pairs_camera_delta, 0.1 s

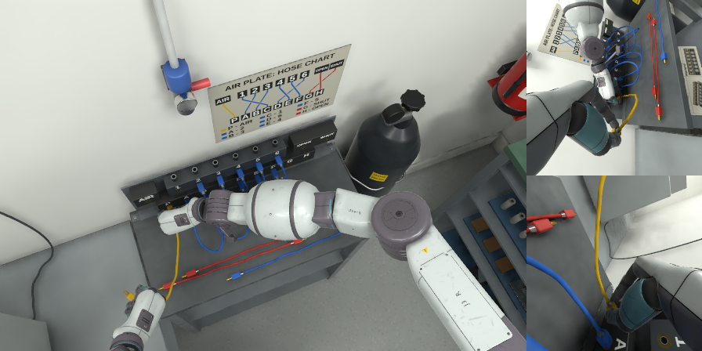R -269 110 1290, -32 -17 93, -90 36 -24, 3, tips 23 42 153, 24 76 155, 9 55 79. L -310 307 1061, -51 1 86, -50 81 -31, 0, tips 19 -44 152, 25 -73 155, 8 -55 79. Base. Camera 2059, 2 -40 -92

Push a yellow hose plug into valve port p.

R: position x=+1 y=+0 z=+0 rotation rx=+0.1 ry=+0.0 rz=+0.0 thumb thumb_x=+0 thumb_y=-1 thumb_z=-1 index index_x=+0 index_y=+0 index_z=-1 middle middle_x=+0 middle_y=+0 middle_z=+0 | L: position x=+0 y=+0 z=+0 thumb thumb_x=+9 thumb_y=-36 thumb_z=-16 index index_x=+6 index_y=+36 index_z=-18 middle middle_x=+0 middle_y=+0 middle_z=+0 | base forward=+0 left=+0 turn_left=+0.0
